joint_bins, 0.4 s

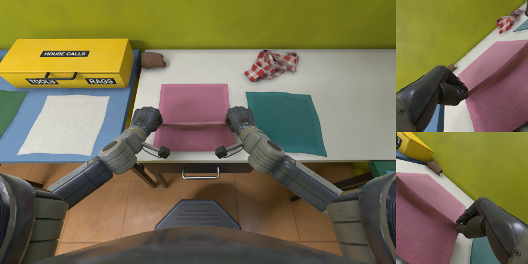R joints 89 38 -132 120 -21 -48 58, 434 -112 840, 41 9 -91, 89 19 42, 0, tips 15 37 125, 20 51 126, 3 49 125, -13 47 122, -28 49 109. L joints 92 44 -132 121 -18 -44 59, 433 142 840, 41 -9 -91, -89 19 -42, 0, tips 14 -39 125, 20 -52 126, 3 -51 126, -13 -47 121, -28 -49 109. Torso joints 558. Base. Head 0 62. Camera 96 0 1400, 47 0 -88, 0 -100 0

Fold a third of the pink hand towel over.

121 125 136 123 136 123 123 0 128 128 128 128 128 128 128 128 128 128 128 128 128 128 128 122 125 134 123 134 124 126 0 128 128 128 128 128 128 128 128 128 128 128 128 128 128 128 128 128 128 128 128 128
